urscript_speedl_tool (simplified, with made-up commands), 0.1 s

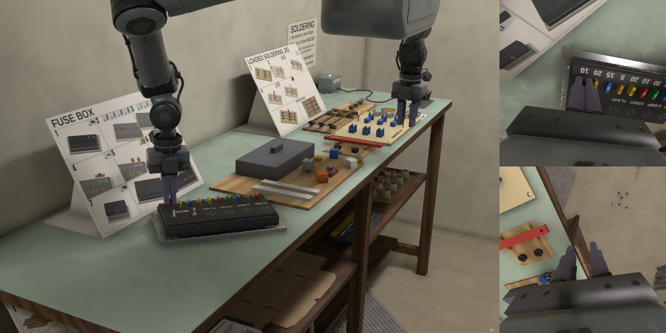R 490 525 1959, 0 100 0, 79 0 -61, 27. L -185 579 1445, 1 100 0, 96 -1 28, 5. Base. Camera 649, 0 33 95, 100 -1 0

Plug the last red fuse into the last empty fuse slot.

right: speedl(in_tool([0.000, 0.000, 0.000, 0.00, 0.00, 0.00]), a=5)
right: rq_move(182)
left: speedl(in_tool([0.000, 0.000, 0.021, 0.00, 0.00, 0.00]), a=5)
left: rq_move(255)
set_base([0.000, 0.000, 0.00])
